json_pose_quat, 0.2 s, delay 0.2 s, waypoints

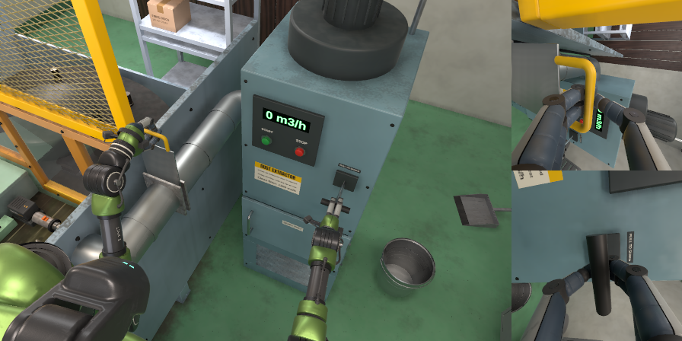R 838 -118 1054, 99 8 -11, 11 -1 99, 0, tips 0 -5 144, 12 3 145, -12 15 147. L 630 414 1363, 89 10 -45, 45 0 89, 0, tips 0 -5 141, 12 -8 146, -12 -6 146. Camera 32 -167 2118, 59 26 -76, 42 -91 2
{"right": {"position": [0.838, -0.118, 1.054], "rotation": [0.449, 0.509, 0.542, 0.495], "gripper": 0.000, "thumb": [0.000, -0.005, 0.144], "index": [0.012, 0.003, 0.145], "middle": [-0.012, 0.015, 0.147]}, "left": {"position": [0.630, 0.414, 1.363], "rotation": [0.338, 0.582, 0.622, 0.400], "gripper": 0.000, "thumb": [0.000, -0.005, 0.141], "index": [0.012, -0.008, 0.146], "middle": [-0.012, -0.006, 0.146]}}

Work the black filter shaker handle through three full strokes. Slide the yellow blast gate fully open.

{"right": {"position": [0.834, -0.118, 1.055], "rotation": [0.451, 0.504, 0.547, 0.494], "thumb": [0.000, 0.015, 0.132], "index": [0.012, -0.012, 0.137], "middle": [-0.012, -0.006, 0.138]}, "left": {"position": [0.624, 0.414, 1.366], "rotation": [0.339, 0.585, 0.618, 0.401], "thumb": [0.000, -0.019, 0.131], "index": [0.012, 0.012, 0.136], "middle": [-0.012, 0.012, 0.136]}}
